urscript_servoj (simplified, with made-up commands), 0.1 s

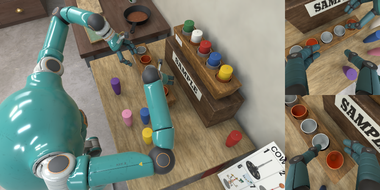R joints 107 40 -54 99 68 -77 113, 571 80 144, 39 45 -80, 82 -57 9, 58, tips 0 -38 146, 12 35 147, -12 39 147. L joints 76 95 -18 132 -85 75 -57, 467 221 203, 49 -30 -82, -52 -85 0, 63, tips 0 40 145, 12 -40 146, -12 -41 146. Torso joints 365. Base. Camera 317 -478 934, 14 54 -83, 94 -34 -5
right: servoj([1.8606, 0.6911, -0.9353, 1.7345, 1.1851, -1.3415, 1.9792])
right: rq_move(138)
right: set_thumb([0.000, -0.038, 0.146])
right: set_index([0.012, 0.035, 0.147])
right: set_middle([-0.012, 0.039, 0.147])
left: servoj([1.3274, 1.6660, -0.3076, 2.3125, -1.4763, 1.3099, -0.9947])
left: rq_move(127)
left: set_thumb([0.000, 0.040, 0.145])
left: set_index([0.012, -0.040, 0.146])
left: set_middle([-0.012, -0.041, 0.146])
set_torso([0.365])
set_base([0.000, 0.000, 0.0000])

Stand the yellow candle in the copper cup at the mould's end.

right: servoj([1.8559, 0.7993, -0.8989, 1.7508, 1.2439, -1.3598, 1.9592])
right: rq_move(99)
right: set_thumb([0.000, -0.048, 0.146])
right: set_index([0.012, 0.046, 0.147])
right: set_middle([-0.012, 0.047, 0.147])
left: servoj([1.4676, 1.4897, -0.4011, 2.3502, -1.5515, 1.4090, -0.9196])
left: rq_move(119)
left: set_thumb([0.000, 0.043, 0.146])
left: set_index([0.012, -0.042, 0.146])
left: set_middle([-0.012, -0.042, 0.146])
